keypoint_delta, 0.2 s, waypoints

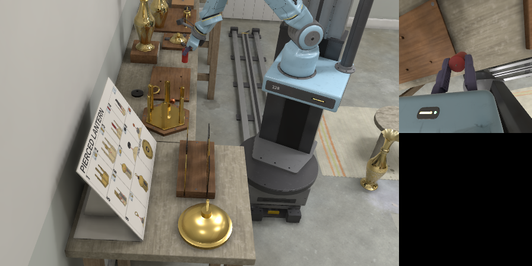R -5 900 1674, -50 86 7, 14 0 99, 26. Base. Camera 986, 4 63 77, 100 -6 0

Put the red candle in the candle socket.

R499455495503500509499500490 B500500500
